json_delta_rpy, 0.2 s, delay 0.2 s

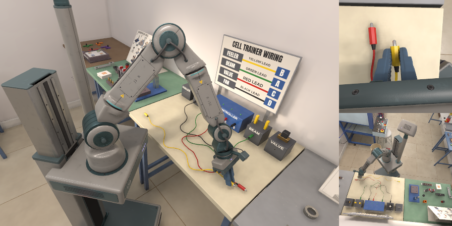R 557 23 899, 35 -24 -90, -58 -81 0, 12. Base. Camera 383 -471 1555, -13 80 -59, 98 18 4

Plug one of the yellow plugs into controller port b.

{"arm": {"position": {"x": -9.2, "y": 39.3, "z": 8.1}, "rotation": {"roll": 0.1, "pitch": 0.1, "yaw": 7.9}, "grip": 0.00}}
